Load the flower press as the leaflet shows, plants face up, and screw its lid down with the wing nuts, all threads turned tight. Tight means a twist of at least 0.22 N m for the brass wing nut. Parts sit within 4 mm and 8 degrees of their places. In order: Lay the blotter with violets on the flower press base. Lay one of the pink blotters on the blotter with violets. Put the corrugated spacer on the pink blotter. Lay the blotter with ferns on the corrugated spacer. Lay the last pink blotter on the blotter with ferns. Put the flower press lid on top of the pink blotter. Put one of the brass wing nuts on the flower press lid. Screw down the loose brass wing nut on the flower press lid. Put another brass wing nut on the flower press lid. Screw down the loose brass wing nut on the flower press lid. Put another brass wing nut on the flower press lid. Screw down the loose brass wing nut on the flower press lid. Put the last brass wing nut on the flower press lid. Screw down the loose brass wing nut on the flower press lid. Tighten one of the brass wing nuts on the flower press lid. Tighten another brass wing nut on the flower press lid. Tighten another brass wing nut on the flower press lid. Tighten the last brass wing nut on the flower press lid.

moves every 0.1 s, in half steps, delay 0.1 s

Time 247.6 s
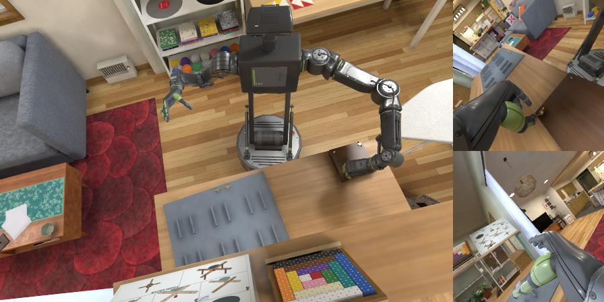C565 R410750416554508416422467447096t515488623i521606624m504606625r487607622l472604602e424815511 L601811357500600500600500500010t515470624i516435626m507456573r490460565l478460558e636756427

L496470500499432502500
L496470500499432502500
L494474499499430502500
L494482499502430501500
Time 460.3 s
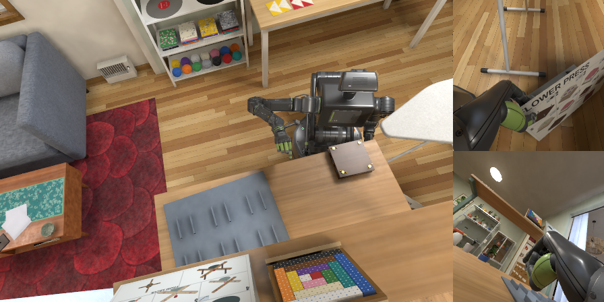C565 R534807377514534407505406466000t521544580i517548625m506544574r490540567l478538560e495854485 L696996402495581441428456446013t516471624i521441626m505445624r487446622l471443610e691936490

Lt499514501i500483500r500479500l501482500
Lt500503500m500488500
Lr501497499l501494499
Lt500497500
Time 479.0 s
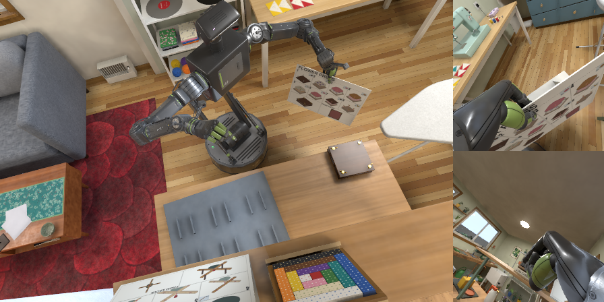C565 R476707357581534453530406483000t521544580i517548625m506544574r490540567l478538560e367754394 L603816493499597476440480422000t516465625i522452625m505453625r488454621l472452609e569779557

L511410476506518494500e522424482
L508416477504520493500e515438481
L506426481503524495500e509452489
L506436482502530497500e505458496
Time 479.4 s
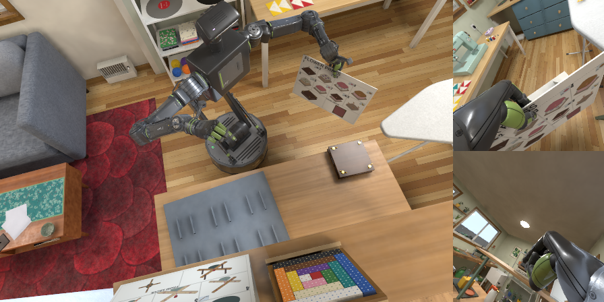C565 R476707357581534453530406483000t521544580i517548625m506544574r490540567l478538560e367755394 L605800489500598480430485430000t516465625i522452625m505453625r488454621l472452609e572768555

L505440484502532497500e503462499
L502440485502532497500e502472501
L502440485500534496500e499478497
L499442486500534496500e500484500
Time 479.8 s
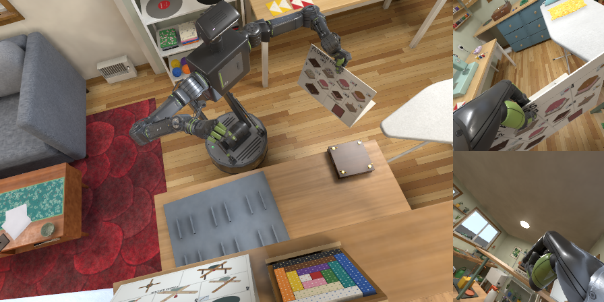C565 R476707357581534453530406483000t521544580i517548625m506544574r490540567l478538560e367755394 L606787485497598482413489452000t516465625i522452625m505453625r488454621l472452609e573759554

L499442486500534496500e500482496
L497442485501534494500
L496442486503532495500
L496442486500532496500
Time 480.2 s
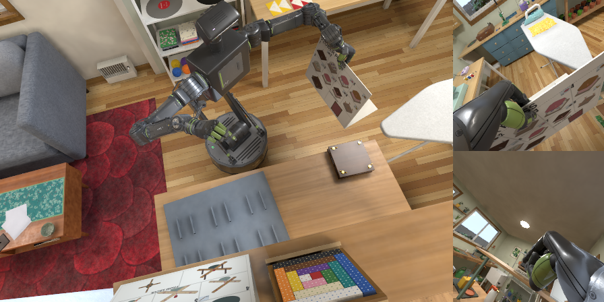C565 R476707357581534453530406483000t521544580i517548625m506544574r490540567l478538560e367755394 L606776482496599484404492472000t516465624i522452625m505453625r488454621l472452609e573757554

L497442485500534496500
L495442485500534496500
L495440485500534496500
L495442485499532495500
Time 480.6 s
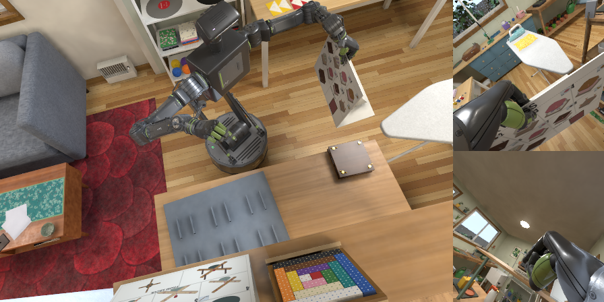C565 R476707357581534453530406483000t521544580i517548625m506544574r490540567l478538560e367755394 L605763478495599486400495500000t516465624i522452625m505453625r488454621l472452609e573752551

L494442487499532495500
L495446488499532497500
L495448488499530497500
L495452488498528496500
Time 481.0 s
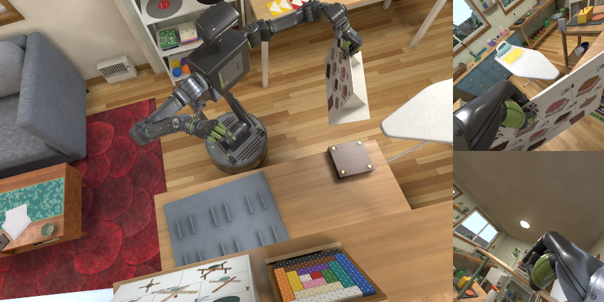C565 R476707357581534453530406483000t521544580i517548625m506544574r490540567l478538560e367755394 L605753475494599487402497521000t516465624i522452625m505453625r488454621l472452609e574750549

L494456490498524496500e499482495
L495460493499520497500
L495466493499518497500
L497474494499516497500
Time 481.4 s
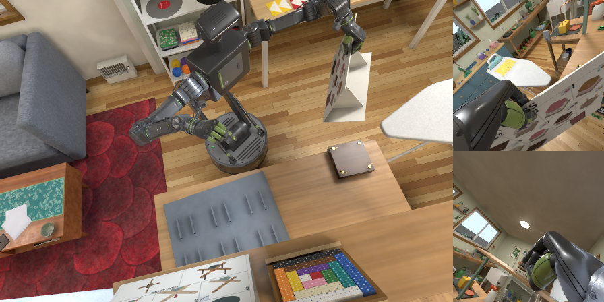C565 R476707357581534453530406483000t521544580i517548625m506544574r490540567l478538560e367754394 L604744472494599487408499539000t516465624i522452625m505453625r488454621l472452609e574746546

L498478496499512497500
L498482499498508499500
L497484501498506499500
L497488501
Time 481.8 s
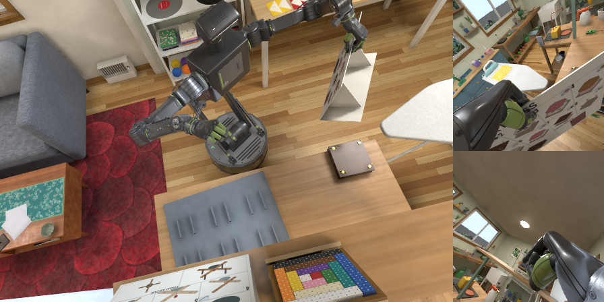C565 R476707357581534453530406483000t521544580i517548625m506544574r490540567l478538560e367754394 L604741471494599487411500546000t516465624i522452625m505453625r488454621l472452609e574745545

hold
hold
hold
hold
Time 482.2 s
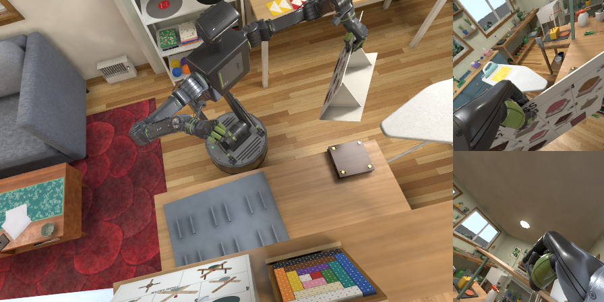C565 R476707357581534453530406483000t521544580i517548625m506544574r490540567l478538560e367754394 L604740471494599487411501546000t516465624i522452625m505453625r488454621l472452609e574744545

hold
L497496505
hold
hold
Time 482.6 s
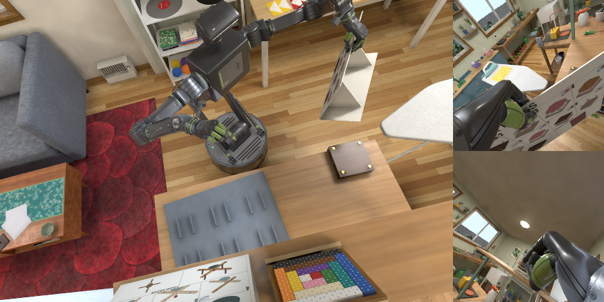C565 R476707357581534453530406483000t521544580i517548625m506544574r490540567l478538560e367754394 L603740472494599487411501546000t516465624i522452625m505453625r488454621l472452609e573744545

L499496502500502500500i497516492m500509494r501502499
hold
B501501499
B503504493
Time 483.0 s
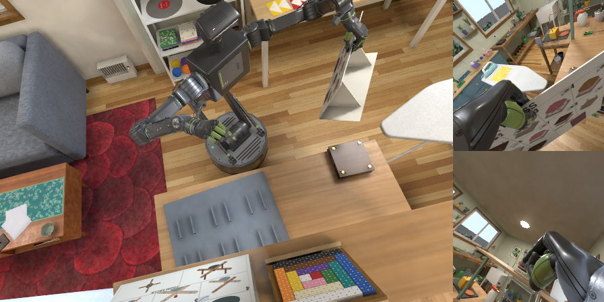C565 R476707357581534453530406483000t521544580i517548625m506544574r490540567l478538560e367754394 L604740472494599487412501547000t516465624i522452625m505453624r488454621l472452609e573744545

Lt500476491m500508495r500501499 B506509484
B509515474
B513520465
Li497517492m502506497 B517525456
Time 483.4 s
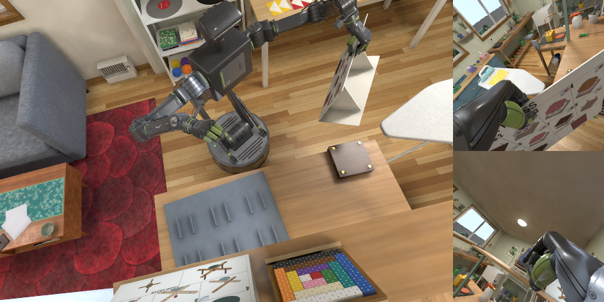C565 R472707356578534447528406480000t521544580i517548625m506544574r490540567l478538560e366754402 L607740462493599488415501553000t516465625i522452625m502454624r488454621l472452609e583744537

B520529448
B523534440
B526536435
Lm502507496r500501500 B528539429
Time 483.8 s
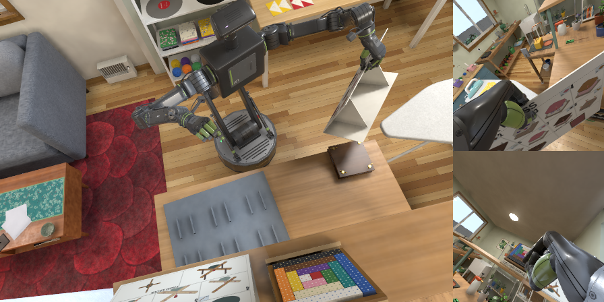C565 R465707357569534436525406477000t521544580i517548625m506544574r490540567l478538560e367754415 L615740441491599489424501565000t515465625i521452625m503453625r488454621l472452609e599744523

B530541425
Lm502508495 B531543421
B532544420
Lm500510494r501502499 B532545419
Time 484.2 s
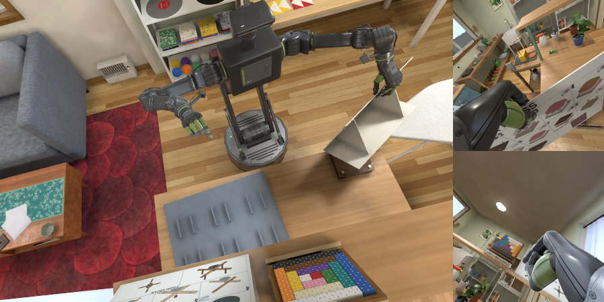C565 R454707361550534421518406471000t521544580i517548625m506544574r490540567l478538560e374754445 L620740404488599492444501583000t516465625i521452625m508453625r488454621l472452609e627744482

Lm498511493 B532545419
B532543420
Lm501507495r500501500 B531542423
B529540427
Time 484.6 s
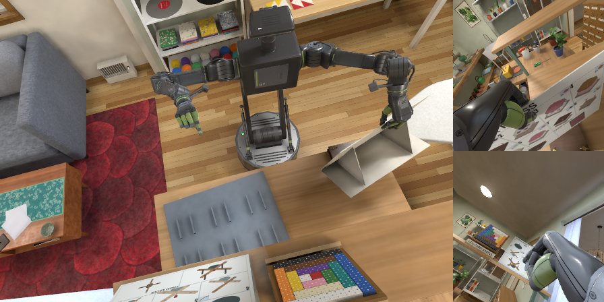C565 R445706366532534412512406468000t521544580i517548625m506544574r490540567l478538560e383754462 L616740372487599494462500593000t515465625i521452625m503454624r488454621l472452609e639744453

B527538432
B525535437
B522531443
B519527451
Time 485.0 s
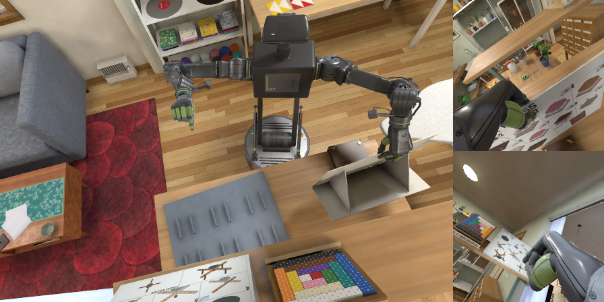C565 R437707372512534407504406466000t521544580i517548625m506544574r490540567l478538560e400754483 L606741341486599497484500599000t515465625i521452625m502453624r488454622l472452609e645744410

B515523460
B511518469
B508512477
B505507487
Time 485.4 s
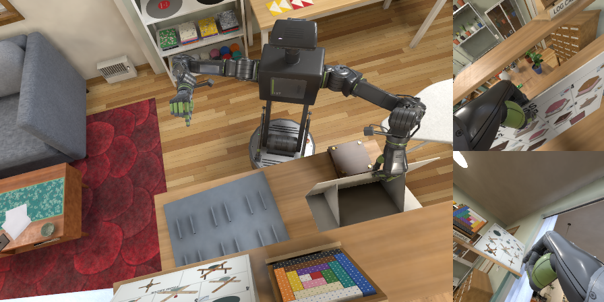C565 R434707376503534406501406466000t521544580i517548625m506544574r490540567l478538560e407755489 L599741329486599499493500600000t515465625i521452625m502453624r488454622l472452609e645744395

hold
hold
hold
hold
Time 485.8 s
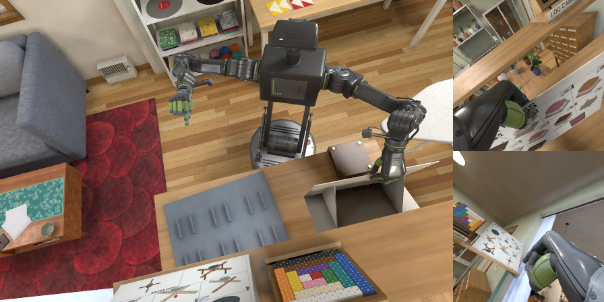C565 R433707377502534406500406466000t521544580i517548625m506544574r490540567l478538560e409755490 L598740328486599499495501600000t515465625i521452625m502453624r488454622l472452609e645744391

hold
L504506498500504500500
L505514496500506500500
L504522493500510500500
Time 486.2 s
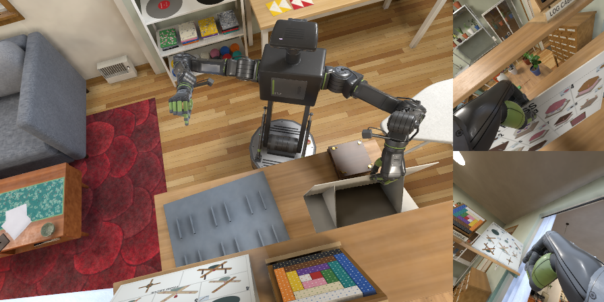C565 R433707377502534406500406466000t521544580i517548625m506544574r490540567l478538560e409754490 L598742327486599499496500600000t515465625i521452625m502453624r488454622l472452609e645745391

L505526491500512500500
L507534488500516500500
L506540485498518499500
L507546483498520499500
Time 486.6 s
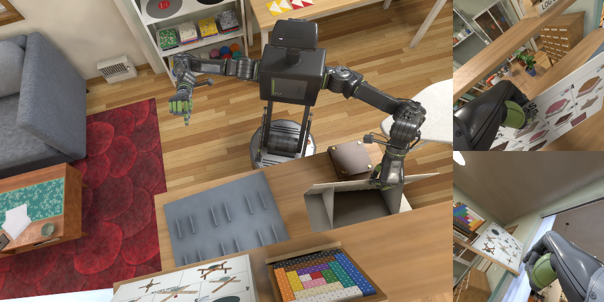C565 R433707377502534406500406466000t521544580i517548625m506544574r490540567l478538560e409754490 L599749324486599501507500600000t515465625i521452625m503453624r488454622l472452609e647748392

L507546483500520500500
L506542485500518500500
L504536489500516500500
L502528492500512500500
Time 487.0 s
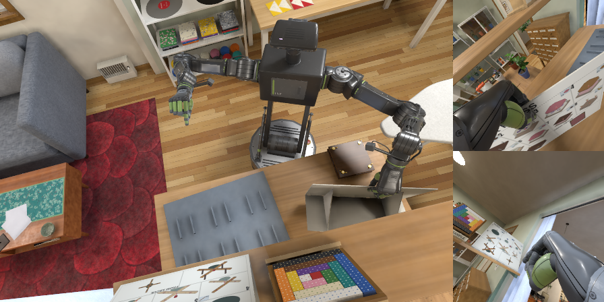C565 R433707377502534406500406466000t521544580i517548625m506544574r490540567l478538560e409754490 L600759320487599503521500598000t515465625i521452625m503453624r488454622l472452609e649754394

L503524495499510502500
L503520495497506501500
L502522497
L499522497497500501500
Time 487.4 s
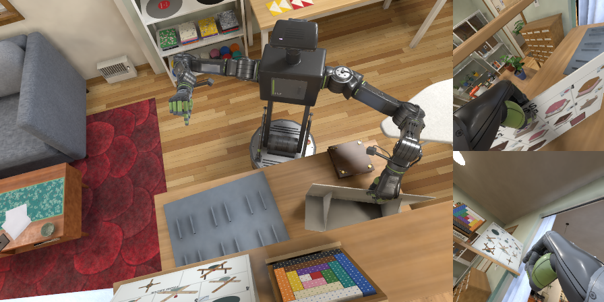C565 R433707377502534406500406466000t521544580i517548625m506544574r490540567l478538560e409754490 L600765319486599503527500596000t515465625i521452625m503453624r488454622l472452609e650756395

L499522497
L499520497497500501500
L499520495496500500500
L497518489
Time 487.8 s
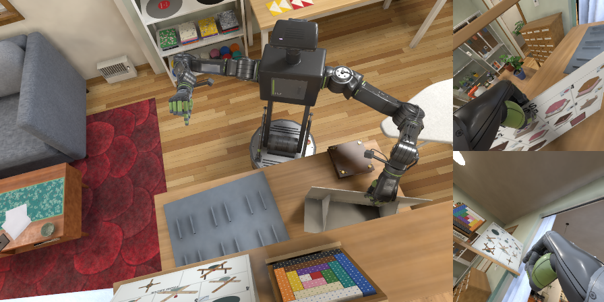C565 R433707377502534406500406466000t521544580i517548625m506544574r490540567l478538560e409754490 L600771317486599502527502596000t515465625i521452625m503453624r488454622l472452609e652759396

L497514482
L495512476
L494514474500500500500
L494516474e487500486
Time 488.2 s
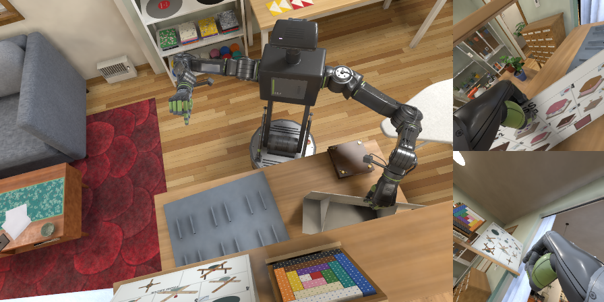C565 R433707377502534406500406466000t521544580i517548625m506544574r490540567l478538560e409754490 L599773313485599500527504596000t515465625i521452625m503453624r488454622l472452609e650760394

L495518472e487500486
L494520474e485502487
L494522474
L495522476
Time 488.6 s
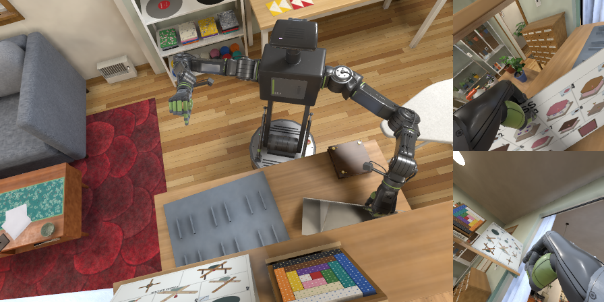C565 R433707377502534406500406466000t521544580i517548625m506544574r490540567l478538560e409754490 L598774307485599501527503596000t515465625i521451625m503453624r488454622l472452609e646759391

L495524476
L495526476
L495526476
L494528478
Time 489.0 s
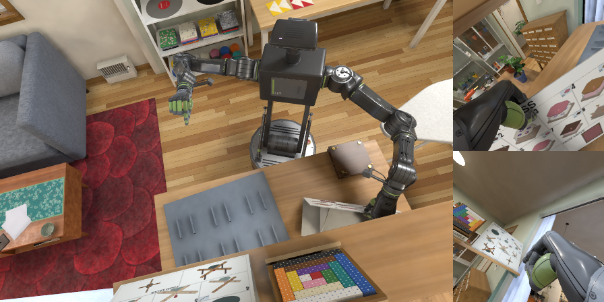C565 R433707377502534406500406466000t521544580i517548625m506544574r490540567l478538560e409754490 L597776301485599502526502596000t515466625i521451625m503454624r488454622l472452609e642759387

L494530478
L495530476t502474490i498515494m502504499r500501499
L495530476
L496530479
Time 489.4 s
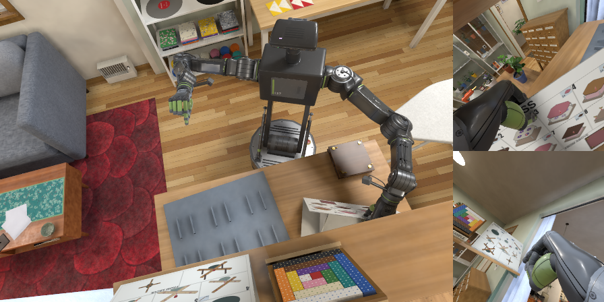C565 R433707377502534406500406466000t521544580i517548625m506544574r490540567l478538560e409754490 L596778296485599503526501596001t516468625i522449626m504455624r488455621l472452609e637759384

L496530484
L496526491
hold
hold
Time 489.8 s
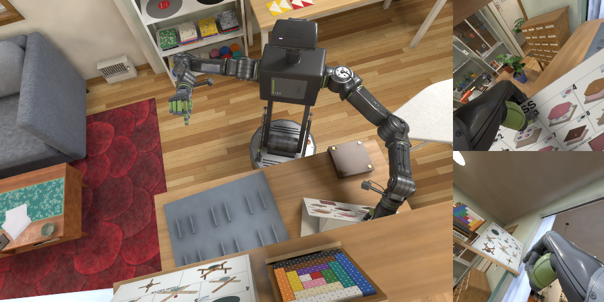C565 R433707377502534406500406466000t521544580i517548625m506544574r490540567l478538560e409754490 L596779293486599504526500597003t516469625i522448626m505456624r488455621l472452609e634759381

hold
L499514502
L499508502
L497502501
L498500499t501478493i498513495
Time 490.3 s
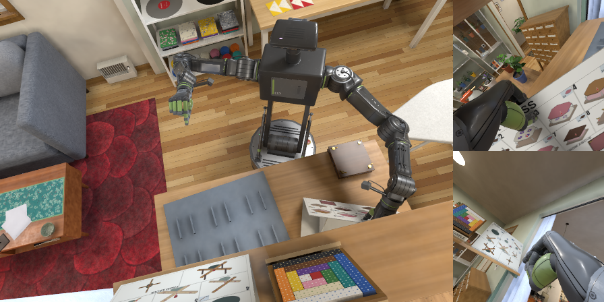C565 R433707377502534406500406466000t521544580i517548625m506544574r490540567l478538560e409754490 L596779293486599504526500596003t516469625i522448626m505456624r488455621l472452609e633758381

Lt500492498i499504498m500501499
Lt500501500i500499500m500499500r500499500l500499500
Lt500503500i500495501m500496500r500496500l500496500
Lt500504499i501493501m500494500r500494500l500495500
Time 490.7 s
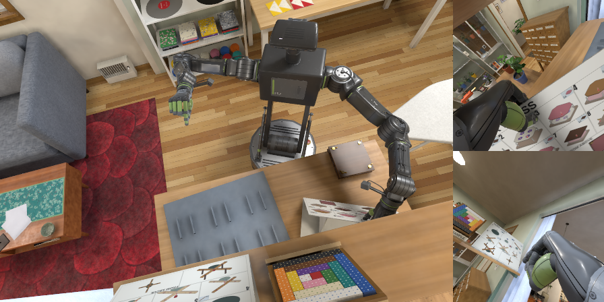C565 R433707377502534406500406466000t521544580i517548625m506544574r490540567l478538560e409754490 L595779293486599503527501596007t516473625i522447626m505455624r488455620l473451609e634758381

Lt499512499i501480499m500482501r499480502l499480501
Lt499524498i500465497m500472502r499471502l499472501
Lt499521499i500466494m500469502r500469501l500472501
Lt499507499i498476494l501485500
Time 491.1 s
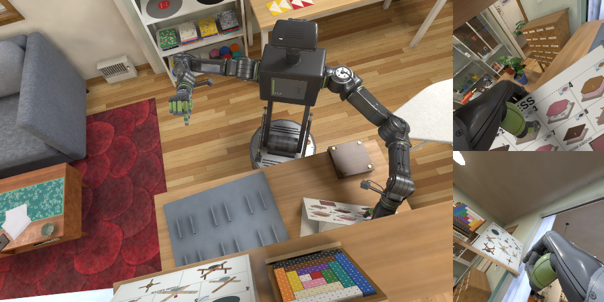C565 R433707377502534406500406466000t521544580i517548625m506544574r490540567l478538560e409754490 L595780293486599501527503596048t516490625i522422626m505432625r487430623l471427610e635759382

Lt500497500i499497500m499489500r500490499l501491499
L501494503t500499500i499502502m499492499r500493499l501494499
L501482503i500504503
L501466503l501498500
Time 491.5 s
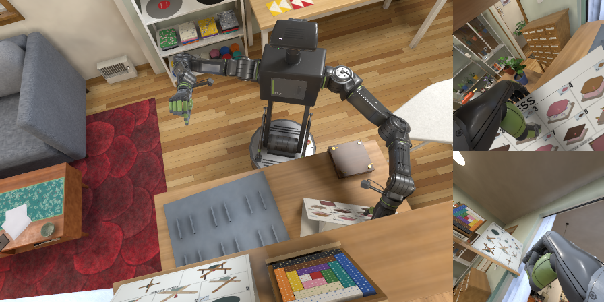C565 R433707377502534406500406466000t521544580i517548625m506544574r490540567l478538560e409754490 L595779293486599501527503596066t515493624i521411624m504414625r488414622l472413609e635759382

L501454505i500501501l500498499
L501450505
L501450505
L502452513t500505500i500495500m500495500r500494500l499493498
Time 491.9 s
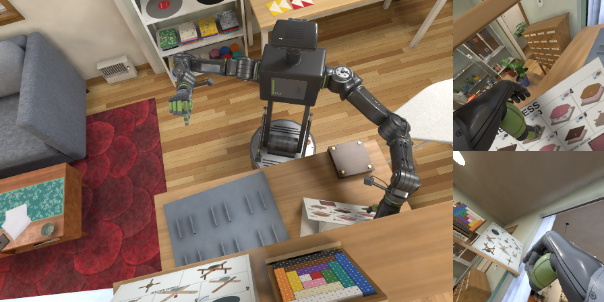C565 R433707377502534406500406466000t521544580i517548625m506544574r490540567l478538560e409754490 L595768293486599500527503596068t515494624i521412625m504412625r488412621l473413610e633754381

L507464532t500517499i500484499m500483500r500482500l499485494
L511474553t500517499i500484499m500483500r500485500e541498526
L516482572e555504536
L518484584i500497499r500496500l500494497e560506544
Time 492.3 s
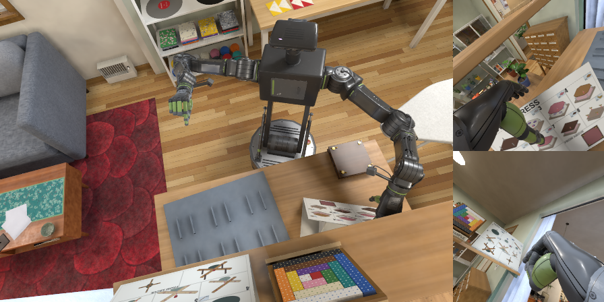C565 R433707377502534406500406466000t521544580i517548625m506544574r490540567l478538560e409755490 L597763301486599500527504596096t515510623i521395625m504396625r488396622l472400605e637753384

L518484589e558506547
L517486586
L515488578
L514490568
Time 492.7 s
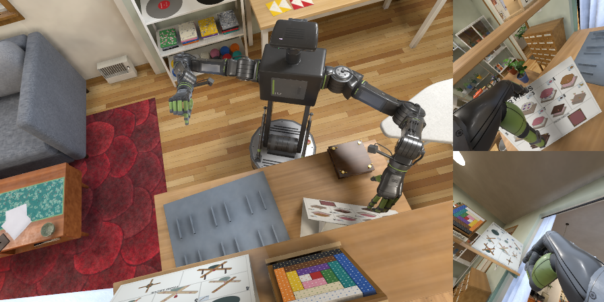C565 R433707377502534406500406466000t521544580i517548625m506544574r490540567l478538560e409755490 L601760319486599500526504596096t515512623i521398625m504394625r487393622l472396603e650754394

L510490554
L508492539
L504494521
L502496508
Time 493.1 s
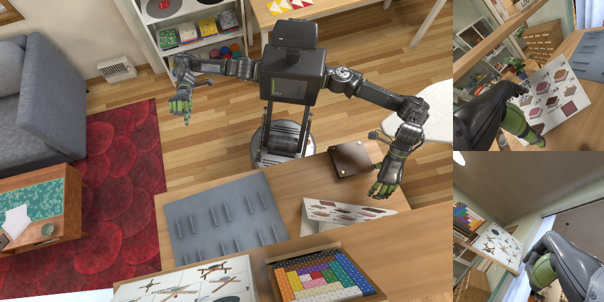C565 R433707377502534406500406466000t521544580i517548625m506544574r490540567l478538560e409754490 L603758329486599500526504596096t515512623i521398625m504394625r487393622l472396603e656755401

L501498503
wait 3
R500498504
hold
R500496504
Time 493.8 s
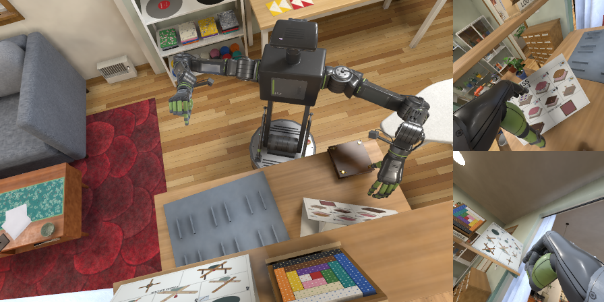C565 R433707377502534406500406466000t521544580i517548625m506544574r490540567l478538560e409755490 L603758330486599500527503596096t515512623i521398625m504394625r487393622l472396603e656755401

hold
hold
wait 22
Rt500500504i499505502m500500502
Rt499496522i499521504m499501515r500499507l501500502
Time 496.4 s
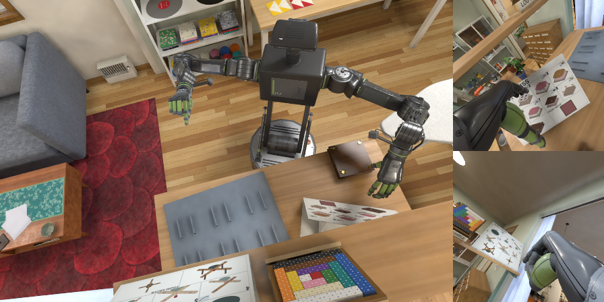C565 R433706377502534406500406466000t521544581i517549625m506543575r490540567l478538560e409755490 L603758330486599500527503596096t515512623i521398625m504394625r487393622l472396603e656755401

Rt496476540i500540503m498519538r499505531l501499519
Rt495452538i501549499m498543547r497536552l498516542
Rt496449520i503539496m499553533r494562545l494550544
Rt498470504m500539512r497555524l494562523
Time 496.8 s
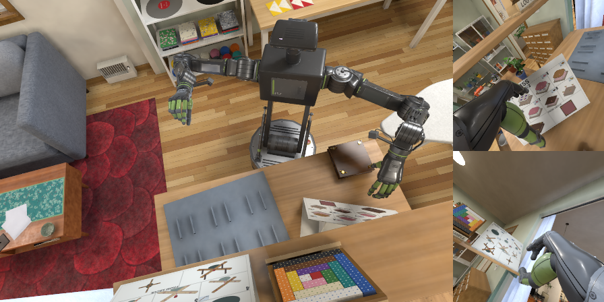C565 R433706377502534406500406466054t516512625i517591628m504571621r487557612l477543593e409755490 L603758330486599500527503596096t515512623i521398625m504394625r487393622l472396603e656755401

Rt499485497i503510497m500523500r502528504l496549500
Rm500512500r502514498l500519494
Rt500496499l500507497
Ri501503499l500504498
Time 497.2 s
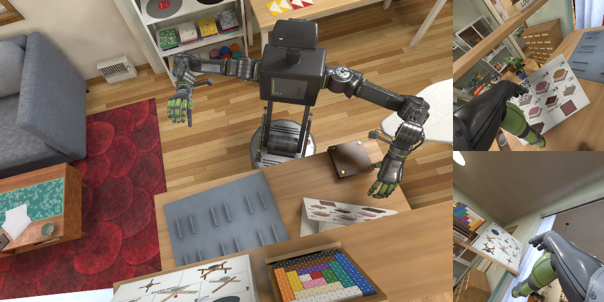C565 R433706377502534406500406466096t515488623i520603625m504605626r487605622l472601604e409755490 L603758330486599500527503596096t515512623i521398625m504394625r487393622l472396603e656755401

Rm500501500
hold
hold
hold
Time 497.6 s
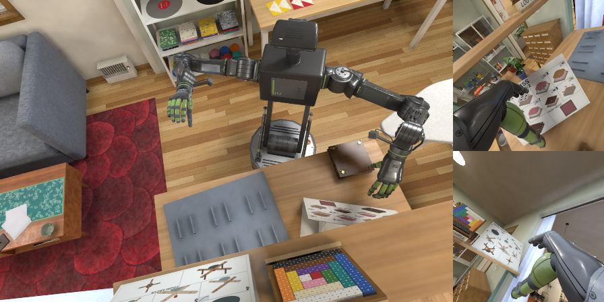C565 R433706377502534406500406466096t515488623i521604625m504606626r487607622l472604602e409755490 L603758330486599500527503596096t515512623i521398625m504394625r487393622l472396603e656755401

hold
hold
hold
hold
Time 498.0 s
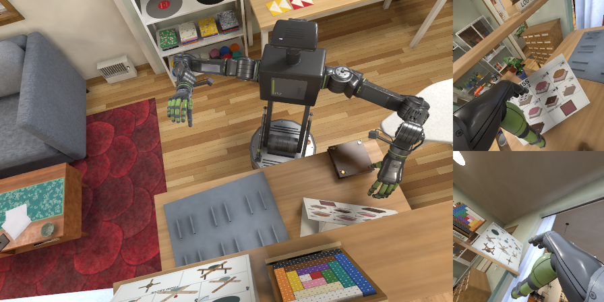C565 R433706377502534406500406466096t515488623i521604625m504606626r487607622l472604602e409755490 L603758330486599500527503596096t515512623i521398625m504394625r487393622l472396603e656755401

done
